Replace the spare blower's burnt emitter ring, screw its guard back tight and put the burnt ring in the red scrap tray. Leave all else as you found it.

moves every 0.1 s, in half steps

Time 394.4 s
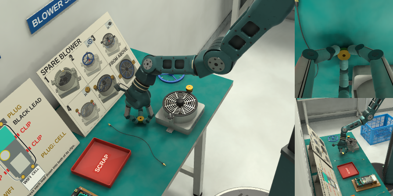C543 R473759496499600500588501548021t500482652i516509652m483510652e541671477

R500504500i490491494m509493495
R500504500i490491494m509493495
R500504500i490491494m509493495
R500504500i490491494m509493495
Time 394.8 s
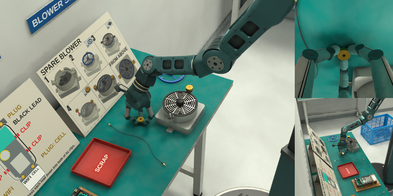C543 R473760496499600500588501548021t500482652i515509652m483510652e541671477

R500506500i490491494m509493495
R500500500i489491494m510492495
Rt500510495i489490493m511491494
Ri489490493m511491494
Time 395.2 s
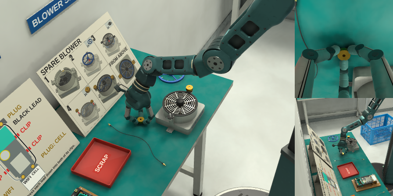C543 R473760496499600500588501548020t500482652i515509652m483510651e541671477

Ri489490493m511491494
Rt500510496i489490494m511491495
Ri489490494m511491495
Rt500508496i491492495m509493495
Rt500503498i496497498m503497498
Rt500499500i500500499m499500500
Rt500499500i501501500m499501500
Rt500498500i501501500m499501500
Rt500498500i502501500m498501500
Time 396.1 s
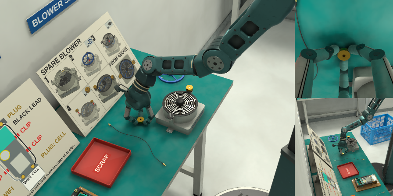C543 R473760496499600500588501548025t500480652i517510652m481511652e541671477

Rt500495500i505503500m496503500
Rt500494500i506504500m495503500
Rm497502500
hold
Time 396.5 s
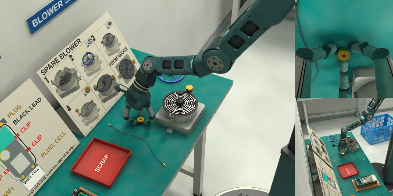C543 R473760496499600500588501548037t500474652i523513652m476514652e541671477

Rt500499500
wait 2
R500488500
R500472500
R500456498500502500500
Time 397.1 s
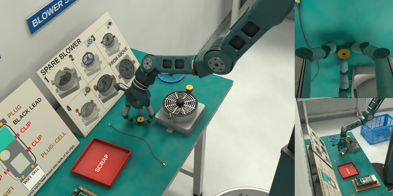C543 R473757496499600500588501548038t500473652i523514652m476514652e542672476

R500444498
R502438502500508500500
R508440506500514498500
R514444510500522498500
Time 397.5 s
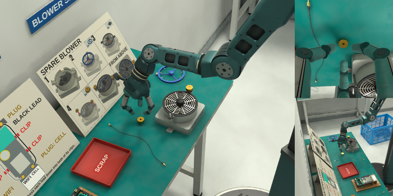C543 R474744496499600500590501543038t500473652i524514652m476514652e548675474

R518446512500526500500
R524454512500530500500
R526462512500532498500
R532476516500532498500
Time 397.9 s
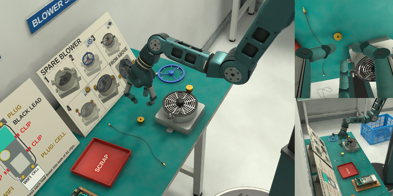C543 R478734499499600500597501522038t500473652i524514652m476514652e554677471

R538486520500532500500
R544490522500532500500
R550490524500532500500
R554492521500530498500
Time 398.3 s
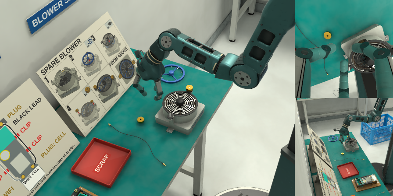C543 R488731503499600500600501498038t500473652i524514652m476514652e561679468

R554494521500530498500
R554496521500528498500
R554496523500528500500
R554498523500528500500
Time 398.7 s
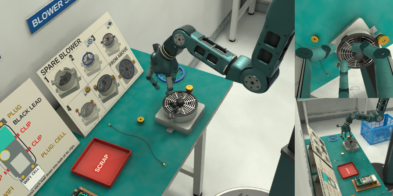C543 R499730508499600500597501477038t500473652i524514652m476514652e569681464

R554498523502528498500
R556500523502530498500
R556502523500530500500
R554512523500530500500
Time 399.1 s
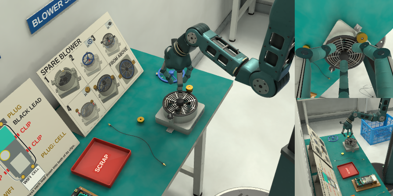C543 R510730513500600500591500459038t500473652i524514652m476514652e574681460

R548518526500528498500
R538520520500522498500
R528516514500516500500
R514510506
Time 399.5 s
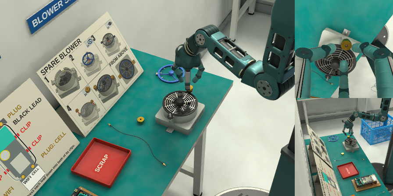C543 R519734517500600500582500443038t500473652i524514652m476514652e577681458

R504502502502504498500
R500500500
R500500500500500500500
hold
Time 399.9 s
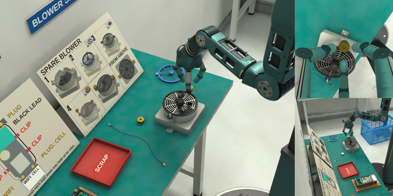C543 R520734518500600500580500440038t500473652i524514652m476514652e577681458

hold
hold
R500504500
R498508500
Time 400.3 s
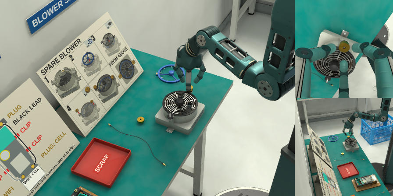C543 R520735518500600500580500440038t500473652i524514652m476514652e577681458

R500510500
R500510500
R502510500
R500510500
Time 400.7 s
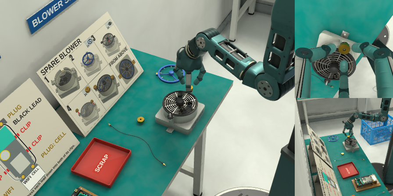C543 R520737518500600500580500441038t500473652i524514652m476514652e577681457

R502512500
R502514500
R500514500
R500512502
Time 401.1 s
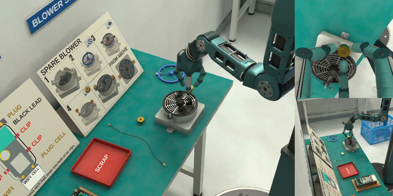C543 R520740518500600500580500441038t500473652i524514652m476514652e577681457

R500510502
R500506502
R500502500
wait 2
R500500500i499499500
Rt500504500i496498500m503498500
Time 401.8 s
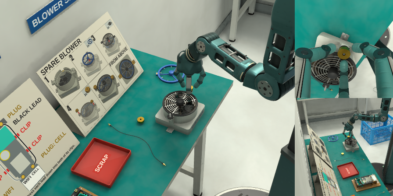C543 R521741518500600500580500440038t500473652i523514652m476514652e577681457

hold
Rt500504500i496498500
Rt500504500i496497500m503498500
Rt500504500i496498500m503498500
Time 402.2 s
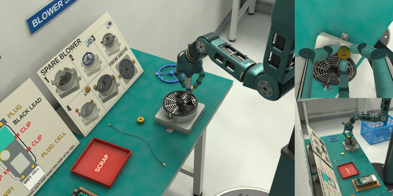C543 R521741518500600500580500440028t500478652i519511653m480512652e577681457

Rt500504501i496497500m503498501
Rt500502501i499500500m503498501
R500500500500502500500t500499500m504498500
Rm505497499
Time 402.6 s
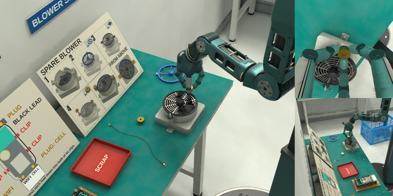C543 R521741518500600500580500440024t500480653i518510653m483510653e577681457

Rt500504498i496498498m503498498
Rt500510496i490494495m509495495
Rt500512495i486492493m512493493
R500500500500490500500t500511496
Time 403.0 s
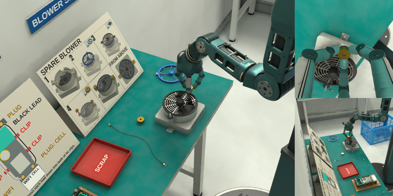C543 R521741518500600500580500440021t500482652i517510652m484509652e577681457

R500500500500476500500m512493494
R500500500500460500500t500511496
R500500500500446500500i486492493m513493493
R500500500500436500500t500511495
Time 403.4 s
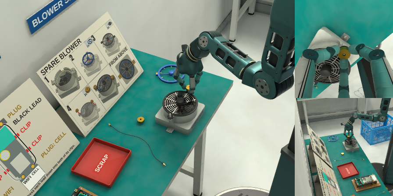C543 R521741518500600500595500469020t500482653i516510652m485509652e576681459

R500500500500434500500m513493493
R500500500500434500500t500512495i485492493m514493493
R500500500500434500500
R500500500500436500500i484492492m514492493
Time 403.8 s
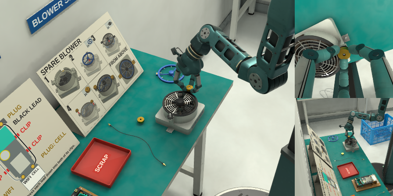C543 R521741518500600501598500518020t500482653i516510653m485509652e573681464

R498500500498436500500t500512494m515492492
R498500500498434500500t500513494i484492491m515492492
R498500500500434500500i482491490m516491491
R498500500500436500500t500513494i482491490m517491491
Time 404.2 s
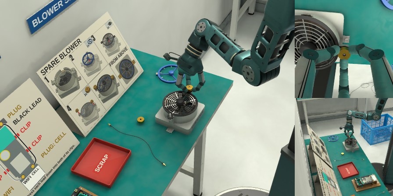C543 R521741518499600500583500557020t500482652i516509652m484509652e569680471

R498500500500436498500i482491491m517491491
R498500500500444498500i482492491m517491491
R498500500500458500500i482492491m517491491
R498500500500476500500i482492491m517491491
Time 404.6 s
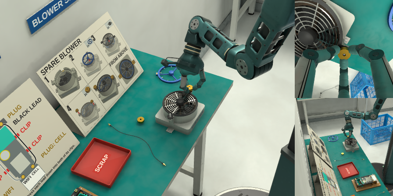C543 R521741518499600500552500586020t500482652i516509652m484509652e565679477

R498500500500490500500i482492491m517492491
Ri482492490m517492491
Ri482492491m517492491
Ri482492491m517492491
Ri482492491m517492491
Ri482493491m517492491
Ri482493490m517492491
Rt500512494i483493492m515493492
Rt500506498i492497497m507497497
Rt500499500i500500501m500500501
Ri501500500m499500500
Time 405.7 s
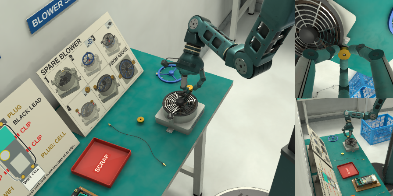C543 R521741518499600500550501587023t500481653i517510653m483510653e565678478

Rt500498499i501501499m499501499
Rt500498500i502501499m499501499
Rt500496500i503502500m497502500
Rt500494500i505503500m494503500
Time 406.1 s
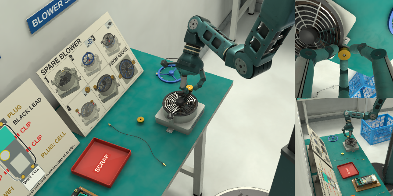C543 R520741518499600500550500587029t500478652i520511653m480511652e565678478

hold
Rt500497500m498501500
hold
R500500500500514498500
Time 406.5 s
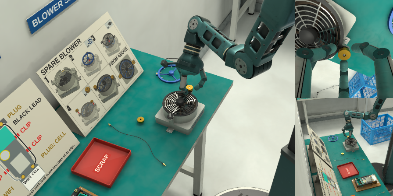C543 R520741518499600500551500586036t500474652i523513652m477513652e565678478

R500500500500532498500
R502500500500556500500
R502500498500576502500
R502498498500588502500
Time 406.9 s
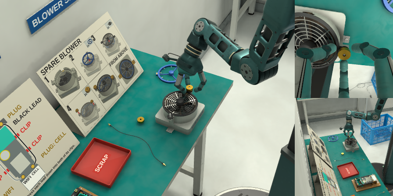C543 R521741518500600500584500555036t500474652i523513652m477513652e568680473

R500498500500592500500
R500500500500592500500
R500500500502590500500
R500500500502590500500
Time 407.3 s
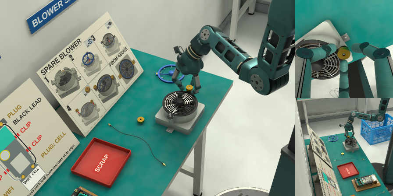C543 R521741518500600500600500490036t500474652i523513652m477513652e574681463

R500500498502590500500
R500500498502578500500
R498500500502560502500
R498500500500536502500
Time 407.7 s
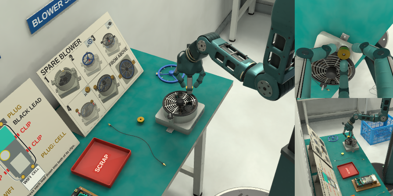C543 R521741518500600501582501442036t500474652i523513652m477513652e577681458

hold
hold
Rt500501500i499499500m501500500
Rt500505500i496498500m504498500
hold
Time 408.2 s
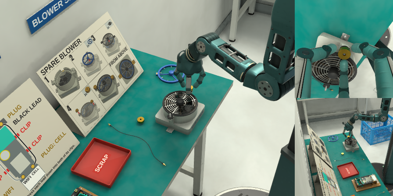C543 R520741518499600500580501440034t500475652i522513652m478513652e578681457

Rt500505500i496498500m504498500
Rt500505500i496497500m504498500
Rt500505500i496498500m504498500
Rt500499500i498499500m504498500
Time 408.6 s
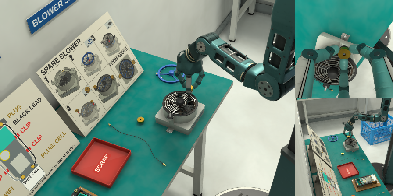C543 R520741518500600500580501440023t500481653i518510653m483510653e578681457

Rt500502499i497498499m502499499
Rt500507497i491495496m508495496
Rt500513494i485491492m513492492
Rt500514494i483490491m516491491
R500500500500490500500
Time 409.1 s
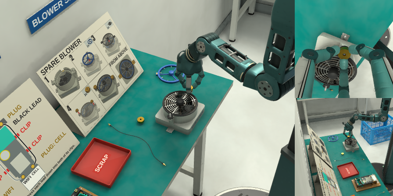C543 R520741518500600500581500441020t500482652i517510652m484509652e578681457

R502500500500478500500i484490491
R502500500500460500500
R500500500500444498500
R500500500500436500500
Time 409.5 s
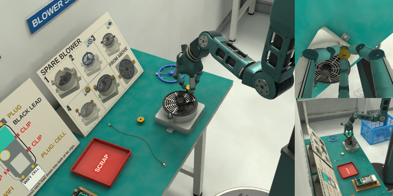C543 R520741518500600501595500470020t500482652i516510652m484509652e576681459

R502500500500434500500
R502500500500432500500
R500500500500434500500
R500500500498434500500
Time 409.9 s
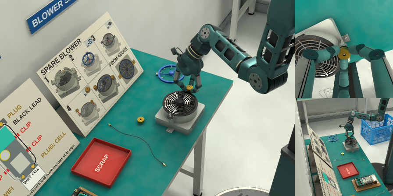C543 R521741518500600501598500518020t500482652i517510652m484509652e573681464

R500500500498434500500
R500500500500434500500
R500500500500434500500
R500500500500434498500
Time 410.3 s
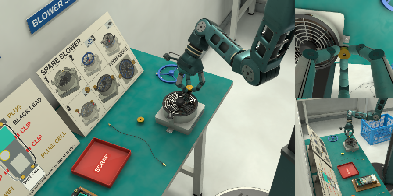C543 R521741518499600500578500563020t500482652i516510652m484509652e569680471

R500500500500434498500
R500500500500444500500
R500500502498458500500
R498500500498474498500
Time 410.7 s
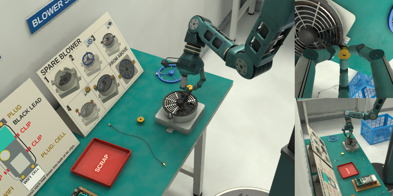C543 R521741518499600500549501587020t500482652i516509652m484509652e565678477

R498500500
R498500500500498500500
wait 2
Rt500508496i490493495m510494495
Rt500502499i497498499m502498499
Rt500499500i501500500m499500500
R500500500t500499500i501501500
Rt500498500i502501500m499501500
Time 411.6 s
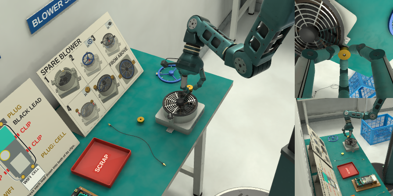C543 R521741518500600500547501588023t500481652i518510653m482510652e564678478

Rt500498500i502501500m499501500
Rt500494500i505503500m495503500
Rt500494500i504502500m495503500
hold
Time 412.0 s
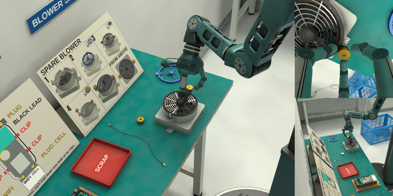C543 R521741518500600500547500588035t500475652i522513653m478513652e564678478

hold
R500500500500506500500
R500500500500522500500
R500500500500544500500
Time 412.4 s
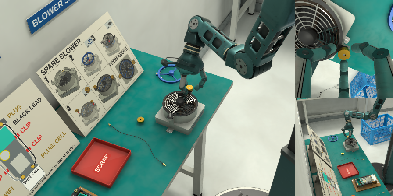C543 R521741518500600500553500585036t500474652i523513653m477513653e565678477

R500500500500568500500
R502500500502586500500
R502500498502592500500
R500500498500592500500
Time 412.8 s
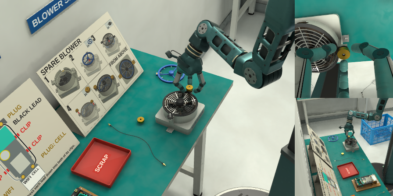C543 R521741518500600500594500533037t500474652i523513653m477513653e570681469

R500500498500592502500
R500500500502594500500
R500500500502594500500
R500500500502586500500
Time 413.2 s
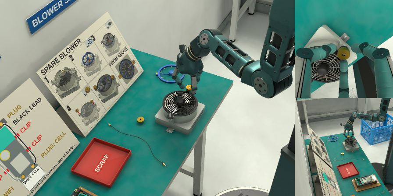C543 R521741518500600500594500466037t500474652i523513653m477513653e575681460

R500500498502568502500
R498498498500548502500
R498500500500526500500
R498500500
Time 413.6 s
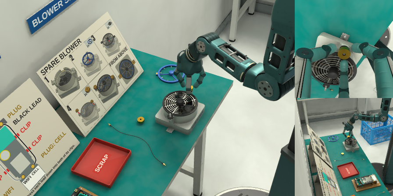C543 R520741518500600500580500440037t500474652i523513653m477513653e577681457

hold
hold
Rt500504500i496498500m503498500
Rt500505500i495497500m504497500
Rt500505500i495497500m504497500
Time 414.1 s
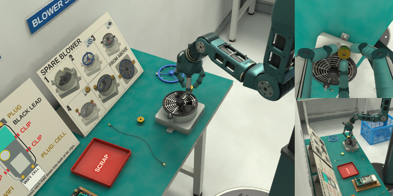C543 R520741518500600500580500440031t500477652i520512653m479512653e578681457

Rt500505500i495497500m505497500
Rt500505500i495497500m505497500
Rt500501500i499500499m505497500
Rt500502499i497498498m502499499
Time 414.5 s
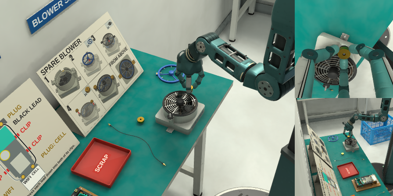C543 R520741518500600500580500440024t500480653i518510653m483510653e577681457

Rt500507497i490494495m507496496
Rt500511495i485491493m511493493
hold
R500500500500496500500
R500500500500484500500
R500500500500468500500m510494495
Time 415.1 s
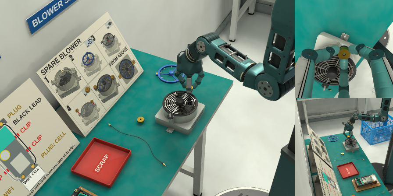C543 R521741518500600500583500444021t500481652i517510653m484509652e577681457

R500500500500450500500
R500500500500438500500
R500500500500434500500
R500500500498434500500
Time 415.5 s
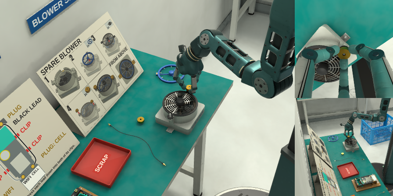C543 R521741518500600501598500482021t500481652i517510653m484509652e575681460

R500500500498434500500
R500500500500434500500
R500500500500434500500
R500500500500434500500
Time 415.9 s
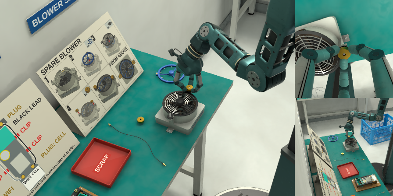C543 R521741518500600501595500531021t500482652i517510653m484509652e572681467

R500500500498434500500
R500500500498434500500
R500500500500434500500
R500500500500438498500
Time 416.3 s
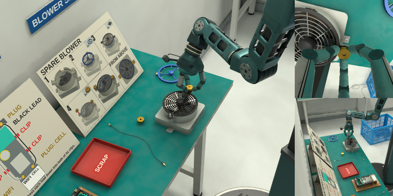C543 R521741518499600500569500572021t500482652i517510653m484509652e567679474

R498500500500450498500
R498500500498466500500
R500500500498484500500
R500500500t500510496i486491493m513493494
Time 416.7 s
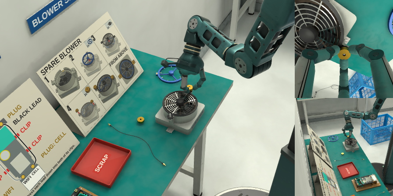C543 R521741518499600500548501588021t500482652i517510653m484509652e564678478

Rt500509496i487491493m511494494
R500500500500500500500i487491493
Ri487491493
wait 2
Rt500506498i492494496m507496497
Rt500501499i498499499m502499499
Rt500499500i501500500m499500500
